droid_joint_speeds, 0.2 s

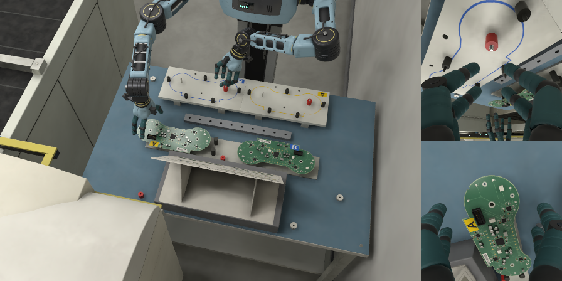R joints 85 33 -91 45 90 -84 -151, 619 -328 107, 0 0 -100, -96 28 0, 112, tips 19 -66 131, 19 66 131, -19 66 131, -19 -66 131. L joints 94 16 -106 121 59 -61 -24, 360 -84 114, 31 -35 -89, 76 65 1, 30, tips 18 23 131, 19 -23 131, -19 -22 131, -19 22 131. Torso joints 738. Base. Camera 1446 163 1526, -48 -14 -86, -23 97 -3

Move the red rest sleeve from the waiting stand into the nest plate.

[0.00, 0.01, 0.01, 0.01, -0.01, -0.01, 0.00, 0.00, 0.000, 0.000, 0.000, 0.000, 0.000, 0.000, 0.000, 0.000, 0.000, 0.000, 0.000, 0.000, 0.00, 0.00, 0.01, 0.00, 0.01, -0.01, 0.00, 0.73, 0.000, 0.000, 0.000, 0.000, 0.000, 0.000, 0.000, 0.000, 0.000, 0.000, 0.000, 0.000, 0.000, 0.000, 0.000, 0.00]
